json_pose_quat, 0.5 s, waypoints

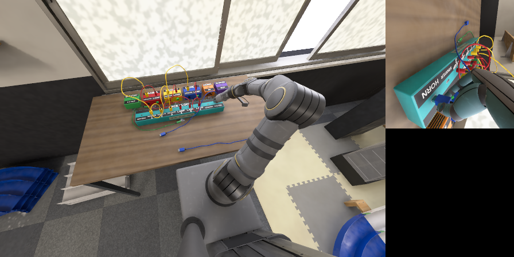R 508 -116 72, 63 -7 -78, -3 99 -12, 4, tips 14 27 104, 13 51 105, 5 38 53. Base. Camera 7 144 624, 52 -11 -85, -21 -98 0
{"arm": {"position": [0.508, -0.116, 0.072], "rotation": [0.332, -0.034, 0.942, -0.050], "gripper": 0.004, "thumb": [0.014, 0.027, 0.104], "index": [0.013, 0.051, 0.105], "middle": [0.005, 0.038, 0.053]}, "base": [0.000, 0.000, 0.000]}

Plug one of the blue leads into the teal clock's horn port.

{"arm": {"position": [0.508, -0.118, 0.066], "rotation": [0.330, -0.002, 0.944, -0.015], "gripper": 0.000, "thumb": [0.015, 0.033, 0.102], "index": [0.014, 0.044, 0.103], "middle": [0.005, 0.038, 0.054]}}
